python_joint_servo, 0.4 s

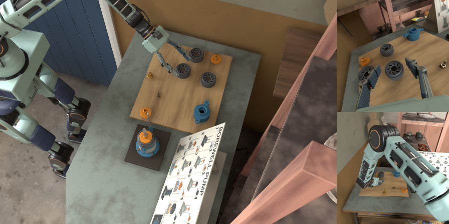R joints -38 62 5 95 -104 51 -29, 623 265 863, 78 -26 -57, -32 -95 -1, 85. Torso joints 415. Base. Camera 799 -537 2054, -13 43 -89, 97 25 -2
arm.servo_j([-0.663, 1.083, 0.095, 1.650, -1.813, 0.887, -0.505])
arm.gripper.move(0.085)
torso.move(0.415)
base.move(0.000, 0.000, 0.000)

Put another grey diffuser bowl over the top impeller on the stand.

arm.servo_j([-0.665, 1.147, 0.083, 1.606, -1.841, 0.881, -0.473])
